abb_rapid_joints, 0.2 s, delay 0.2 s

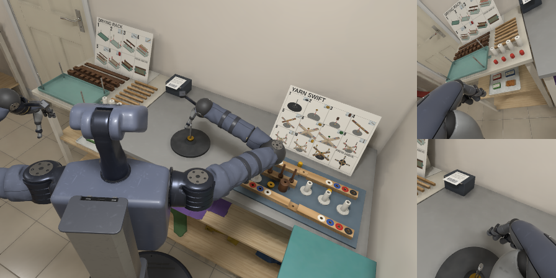R joints 82 57 -74 117 57 -73 90, 566 -186 157, 13 39 -91, 94 -34 -1, 96, tips 15 -12 123, 21 106 124, 4 106 125, -13 106 122, -27 100 105. L joints 81 98 -50 132 90 -82 37, 380 372 242, 0 0 -100, -100 0 0, 96, tips 15 12 123, 21 -106 124, 4 -106 125, -13 -107 122, -28 -104 102. Torso joints 619. Base. Camera -444 -218 1009, 72 -4 -69, 1 -100 7
T_ROB_R: MoveAbsJ [81.5,57.0,-74.1,117.1,56.6,-72.6,90.3], vmax, fine, tool0;
T_ROB_R: g_MoveTo 96.0;
T_ROB_R: Set_thumb [14.7,-11.8,123.1];
T_ROB_R: Set_index [20.9,105.9,124.2];
T_ROB_R: Set_middle [4.0,105.9,125.4];
T_ROB_R: Set_ring [-12.6,106.0,121.6];
T_ROB_R: Set_little [-27.4,99.9,104.6];
T_ROB_L: MoveAbsJ [81.1,97.8,-50.2,132.4,90.2,-81.9,36.7], vmax, fine, tool0;
T_ROB_L: g_MoveTo 96.0;
T_ROB_L: Set_thumb [15.1,12.0,123.1];
T_ROB_L: Set_index [21.1,-105.7,124.2];
T_ROB_L: Set_middle [4.0,-106.2,125.3];
T_ROB_L: Set_ring [-12.5,-106.9,121.5];
T_ROB_L: Set_little [-28.1,-104.4,102.2];
Set_torso [619.3];
Set_base [0.0,0.0,0.0];

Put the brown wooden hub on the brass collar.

T_ROB_R: MoveAbsJ [82.3,60.7,-72.6,119.1,59.4,-72.9,88.4], vmax, fine, tool0;
T_ROB_R: Set_thumb [14.7,-12.0,123.4];
T_ROB_R: Set_index [20.6,105.4,124.4];
T_ROB_R: Set_middle [4.0,106.3,125.3];
T_ROB_R: Set_ring [-12.6,106.7,121.5];
T_ROB_R: Set_little [-27.8,104.4,102.5];
T_ROB_L: MoveAbsJ [81.2,97.8,-50.2,132.5,90.2,-82.0,36.8], vmax, fine, tool0;
